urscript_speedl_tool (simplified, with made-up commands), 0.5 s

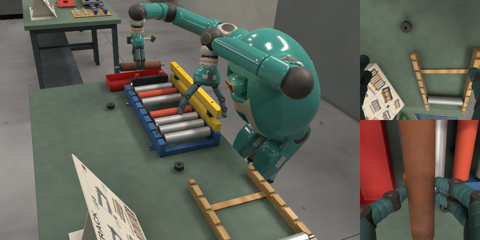R -174 633 1544, -2 100 -2, 37 -1 -93, 31, tips 0 -23 145, 12 25 146, -12 25 146. L 92 580 1027, -9 94 -33, 98 14 14, 126, tips 0 75 145, 12 -75 146, -12 -74 146. Base. Camera 796, 2 51 86, 100 -3 0

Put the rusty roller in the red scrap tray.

right: speedl(in_tool([0.016, -0.240, 0.052, 0.00, 0.05, 0.00]), a=5)
right: rq_move(223)
right: set_thumb([0.000, 0.000, 0.000])
right: set_index([0.000, -0.002, 0.000])
right: set_middle([0.000, -0.002, -0.002])
left: speedl(in_tool([0.000, 0.000, 0.000, 0.00, 0.00, 0.00]), a=5)
left: rq_move(0)
left: set_thumb([0.000, 0.000, 0.000])
left: set_index([0.000, 0.000, 0.000])
left: set_middle([0.000, 0.000, 0.000])
set_base([0.000, 0.000, 0.000])
